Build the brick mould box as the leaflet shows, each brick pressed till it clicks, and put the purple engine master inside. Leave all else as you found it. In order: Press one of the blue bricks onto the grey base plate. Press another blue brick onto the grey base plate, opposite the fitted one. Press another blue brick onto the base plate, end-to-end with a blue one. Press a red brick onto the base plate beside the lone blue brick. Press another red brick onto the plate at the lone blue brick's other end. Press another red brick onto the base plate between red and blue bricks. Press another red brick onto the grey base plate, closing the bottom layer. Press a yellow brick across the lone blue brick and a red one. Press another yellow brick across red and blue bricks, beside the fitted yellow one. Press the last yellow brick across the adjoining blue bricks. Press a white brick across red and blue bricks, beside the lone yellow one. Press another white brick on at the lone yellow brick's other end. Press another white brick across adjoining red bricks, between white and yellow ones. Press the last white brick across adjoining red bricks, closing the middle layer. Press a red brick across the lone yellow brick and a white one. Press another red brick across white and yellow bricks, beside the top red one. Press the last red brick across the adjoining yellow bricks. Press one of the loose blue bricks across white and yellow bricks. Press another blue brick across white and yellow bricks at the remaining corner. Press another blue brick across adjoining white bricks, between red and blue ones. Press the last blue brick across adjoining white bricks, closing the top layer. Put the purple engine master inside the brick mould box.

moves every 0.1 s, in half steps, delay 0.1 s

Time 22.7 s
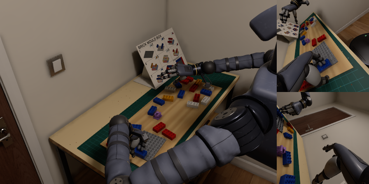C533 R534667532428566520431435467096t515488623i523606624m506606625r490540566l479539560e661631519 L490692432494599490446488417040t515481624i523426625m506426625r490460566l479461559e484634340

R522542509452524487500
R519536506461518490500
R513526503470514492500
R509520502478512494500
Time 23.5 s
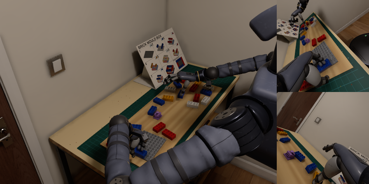C533 R541678533438578503422438510096t515488623i523606624m506606625r490540566l479539560e664631518 L490692432494599490446488417040t515481624i523426625m506426625r490460566l479461559e484634340

R497500500501502499500
R490498505503504500500
R478494513504506501500
R466492520507512498500
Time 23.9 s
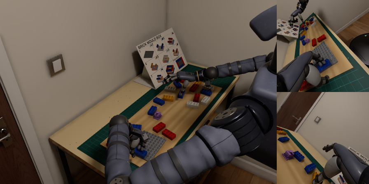C533 R538678535438578506423438512096t515488623i523606624m506606625r490540566l479539560e662633518 L490692432494599490446488417040t515481624i523426625m506426625r490460566l479461559e484634340

R455486530510518498500
R447484536511522497500
R444482539510528495500
R444480542507532493500e437548492
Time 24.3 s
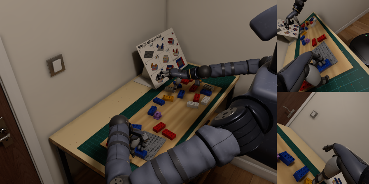C533 R527674543442579521423439520096t515488623i523606624m506606625r490540566l479539560e652641518 L490692432494599490446488417040t515481624i523426625m506426625r490460566l479461559e484634340

R450484538503534487500e430552486
R457488534498534485500e425554479
R467498525493534481500e423552472
R478508515487532478500e423550466
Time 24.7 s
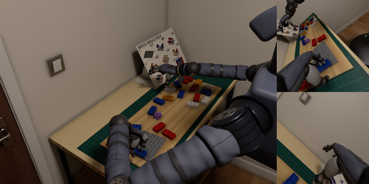C533 R519672551459585532424448540096t515488623i523606624m506606625r490540566l479539560e636651514 L490692432494599490446488417040t515481624i523426625m506426625r490460566l479461559e484634340

R487514502482530476500e424546462
R497522489476524473500e427540459
R501526477473518473500e431534457
R505530467473514473500e438528458
